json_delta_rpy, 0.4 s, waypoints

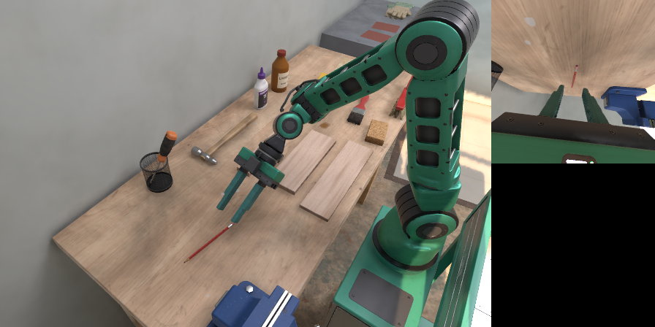R 674 234 70, 13 77 -63, -99 17 0, 46. Camera 343 614 751, 42 -57 -71, -81 -59 0

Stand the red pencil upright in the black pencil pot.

{"arm": {"position": {"x": 2.6, "y": 20.5, "z": -53.1}, "rotation": {"roll": 0.0, "pitch": 0.1, "yaw": 0.1}, "grip": 0.21}}
